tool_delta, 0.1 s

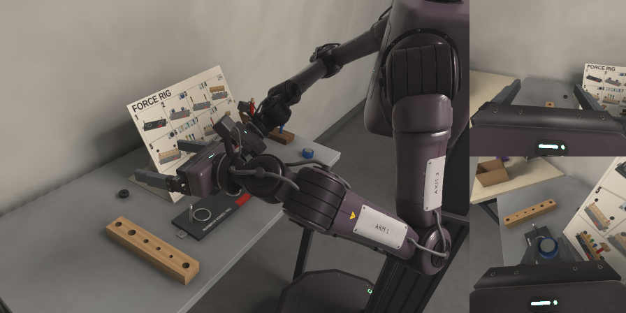R -11 545 777, -69 58 -43, -53 0 85, 38. L -110 368 532, -86 19 47, 48 2 88, 110. Base. Camera 684, 3 55 83, 100 -5 0

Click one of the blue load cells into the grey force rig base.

R516480543500500500462 L500500500500500500500 B500500500
